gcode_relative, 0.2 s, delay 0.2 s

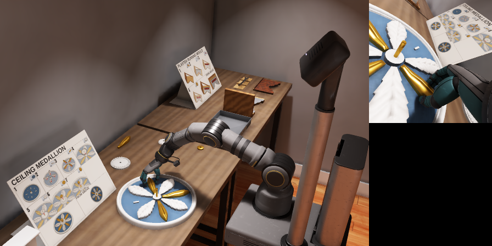R 608 -34 29, 0 0 -100, 68 73 0, 29, tips 13 18 105, 18 60 105, 3 59 105. Base. Camera -149 1229 1146, 38 -79 -48, -89 -45 4

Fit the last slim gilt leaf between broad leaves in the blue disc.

G91 G1 X1.8 Y-16.0 Z12.9 A0.0 B0.0 C-6.2 S39.3
M100 (thumb) -0.1 -1.2 0.0
M100 (index) 0.0 1.2 0.1
M100 (middle) 0.0 0.5 0.0
